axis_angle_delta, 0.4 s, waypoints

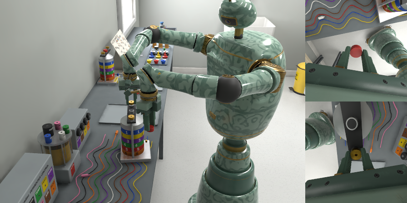R 526 -125 254, 1 1 -100, 99 -15 1, 25. L 530 173 291, -1 2 -100, -76 -65 -1, 30. Base. Camera 845 1162 920, -28 -85 -45, -95 32 -1

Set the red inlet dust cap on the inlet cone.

right position: 0.1 0.1 -0.1; rotation: 0.01 0.02 -1.00 48.8; gripper: 0.0
left position: 0.1 0.0 0.0; gripper: 0.0
base: 0.0 0.0 0.0
